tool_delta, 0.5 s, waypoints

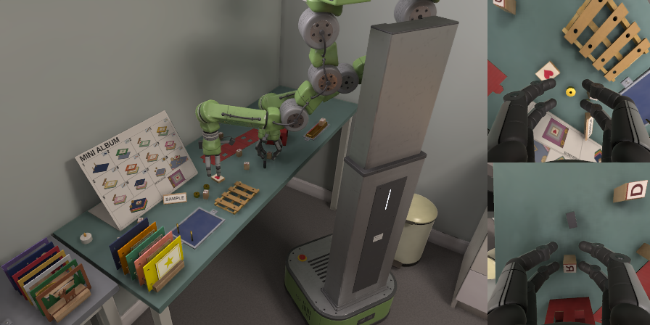R 94 894 1365, 0 100 0, -96 0 27, 31, tips 18 -24 147, 18 23 147, -18 23 146, -18 -23 147. L -137 835 1176, 0 100 0, 9 0 -100, 39, tips 18 28 147, 18 -28 146, -18 -28 147, -18 27 146. Base. Camera 925, -1 56 83, 100 2 0

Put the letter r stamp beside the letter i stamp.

R500500500500500499490t500505500i500495500m500495500r500505500 L500500499500500500499t500500500i500501500m500500500r500500500 B500500500
